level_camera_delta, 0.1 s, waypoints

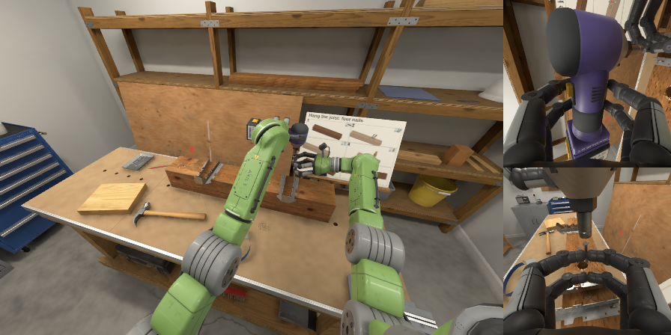R 175 445 585, -88 27 40, 42 2 91, 0, tips 18 -8 131, 18 7 130, -18 6 131, -18 -7 131. L 114 310 605, 27 39 88, -12 92 -37, 46, tips 18 36 146, 18 -26 146, -18 -26 146, -18 30 145. Base. Camera 701, 0 62 78, 100 0 0

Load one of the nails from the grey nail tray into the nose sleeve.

R500496498501500500501t500502499i500496498m500497499r500503498 L499496498499500500486t500472492i499535485m499535486r499456476 B500499500
